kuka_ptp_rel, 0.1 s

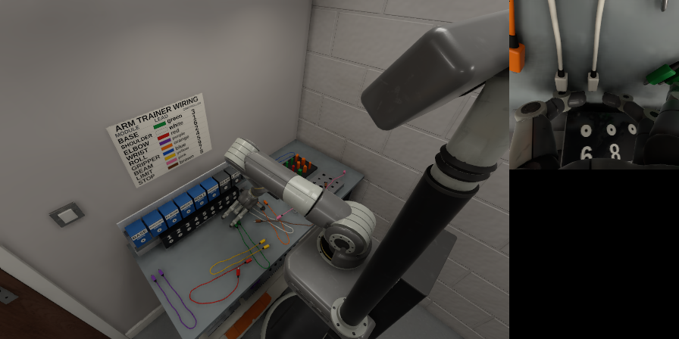R joints -13 73 -31 103 -42 -52 -22, 655 -57 8, 46 21 -86, -27 96 9, 25, tips 0 -25 157, 30 125 156, 0 23 160, -30 122 159. Torso joints 965. Base. Camera -52 457 1084, 55 -50 -67, -68 -73 -2

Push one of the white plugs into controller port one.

PTP_REL {A1 0.17, A2 -0.20, A3 0.03, A4 1.27, A5 0.95, A6 -0.78, A7 -1.15}
GRIP(25.8)
SET_index({index_x 0.0, index_y -1.4, index_z 1.3})
